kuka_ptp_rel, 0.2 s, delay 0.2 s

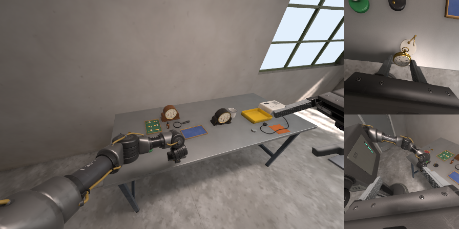R joints 85 70 -35 125 -66 53 -89, 362 -248 608, -3 86 -52, 100 3 -1, 110. L joints 63 1 -88 63 -72 -48 -17, 592 49 80, 39 13 -91, 31 -95 -1, 47. Torso joints 898. Base. Camera 137 10 789, 80 10 -60, 13 -99 0

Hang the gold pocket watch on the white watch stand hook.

R: PTP_REL {A1 -0.07, A2 0.12, A3 -0.03, A4 -0.10, A5 -0.03, A6 0.10, A7 -0.22}
L: PTP_REL {A1 0.08, A2 -1.07, A3 0.09, A4 -1.78, A5 -0.02, A6 0.15, A7 0.00}
L: GRIP(39.8)
